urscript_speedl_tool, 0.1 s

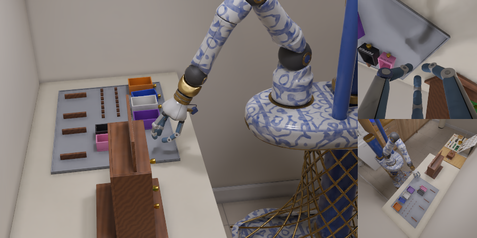R -91 978 1578, -50 86 -7, 14 0 -99, 23, tips 0 -20 147, 17 9 147, -17 10 147. Base. Camera 1871, -1 50 86, 100 3 0

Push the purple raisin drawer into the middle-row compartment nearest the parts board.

speedl(in_tool([0.007, -0.285, 0.003, -0.01, -0.05, -0.02]), a=5)
rq_move(214)
set_thumb([0.000, 0.000, 0.000])
set_index([0.000, 0.000, 0.000])
set_middle([0.000, 0.000, 0.000])
set_base([0.000, 0.000, 0.00])
